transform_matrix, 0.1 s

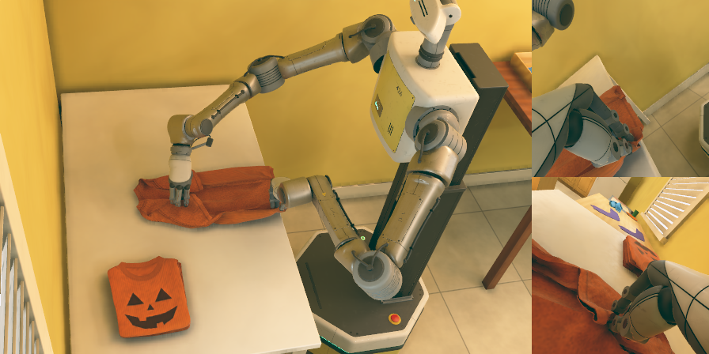R 716 -8 815, 4 18 -98, 20 96 18, 0, tips 17 43 135, 26 54 136, 4 54 135, -11 51 132. L 418 60 839, 0 -7 -100, 3 100 -7, 0, tips 17 -43 134, 26 -54 136, 5 -52 135, -11 -51 131. Base. Camera 932 1303 2365, -23 -65 -72, -97 21 12
right matrix: -0.978 0.204 0.040 0.716 0.208 0.962 0.180 -0.008 -0.001 0.184 -0.983 0.815; gripper: 0.000; thumb: 0.017 0.043 0.135; index: 0.026 0.054 0.136; middle: 0.004 0.054 0.135; ring: -0.011 0.051 0.132
left matrix: -1.000 0.030 0.002 0.418 0.030 0.997 -0.066 0.060 -0.004 -0.066 -0.998 0.839; gripper: 0.000; thumb: 0.017 -0.043 0.134; index: 0.026 -0.054 0.136; middle: 0.005 -0.052 0.135; ring: -0.011 -0.051 0.131
base: 0.000 0.000 0.000

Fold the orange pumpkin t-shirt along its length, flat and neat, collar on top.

right matrix: -0.978 0.203 0.043 0.717 0.207 0.957 0.205 -0.012 0.000 0.209 -0.978 0.823; thumb: 0.022 0.081 0.115; index: 0.019 0.031 0.124; middle: 0.005 0.042 0.129; ring: -0.011 0.052 0.132
left matrix: -1.000 0.030 0.002 0.418 0.030 0.997 -0.065 0.060 -0.004 -0.065 -0.998 0.839; thumb: 0.022 -0.080 0.114; index: 0.019 -0.031 0.124; middle: 0.005 -0.041 0.129
